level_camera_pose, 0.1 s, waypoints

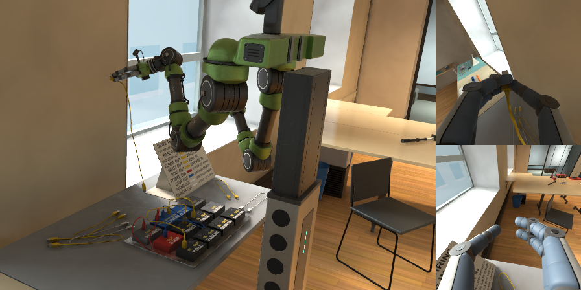R 105 501 2330, 31 34 89, 95 -8 -30, 24, tips 0 -21 145, 12 20 146, -12 20 146. L -382 304 1795, -82 26 -51, -40 38 83, 1, tips 0 10 144, 12 -2 143, -12 -15 147. Base. Camera 927, 2 29 96, 100 -7 0
R526625833531534589595492470024t500500500i500500500m500500500 L405576699418526449460538583001t500500500i500500500m500500500 B500500500

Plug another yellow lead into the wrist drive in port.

R526625832 L405571698420525446456538582000t500494498i500499501m500517493
